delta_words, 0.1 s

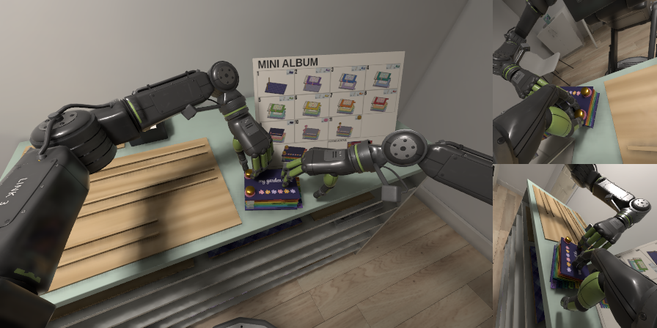R 138 420 328, -25 96 10, -92 -27 27, 67, tips 15 6 124, 24 88 125, 7 88 125, -10 40 66, -21 39 59. L 8 404 375, 2 100 -1, -68 2 73, 9, tips 17 -36 124, 22 -66 126, 4 -54 124, -13 -56 122, -28 -59 109. Base. Head 6 46. Camera 1269, 0 72 70, 100 0 0

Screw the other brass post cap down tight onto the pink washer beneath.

R right 4 down 20 near 4 tipnear 2 tipright 3 close 15t500500500i501500500m500484501r500500500l500500500 L right 1 down 1 near 2 cw 9 close 9t503463481i498524490m501505497r500500500l500500500 B500500500
